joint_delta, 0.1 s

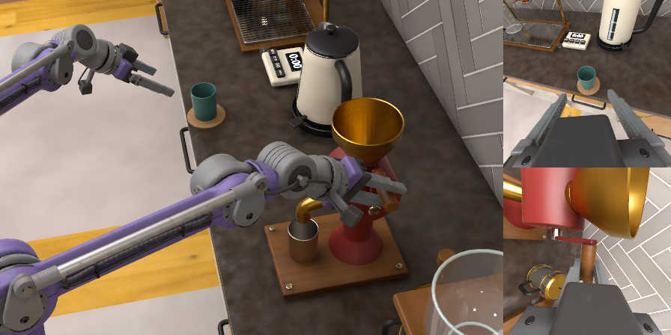R joints 24 2 86 -13 31 -64, 549 -457 281, 67 -45 -59, 42 -42 80, 24. L joints 8 26 93 33 47 -48, 700 180 157, 64 -30 -71, -43 -90 0, 80. Torso joints 290. Camera -265 -761 1204, 57 41 -71, 55 -83 -4

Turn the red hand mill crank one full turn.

R500498497505503497524 L501499500501500499500
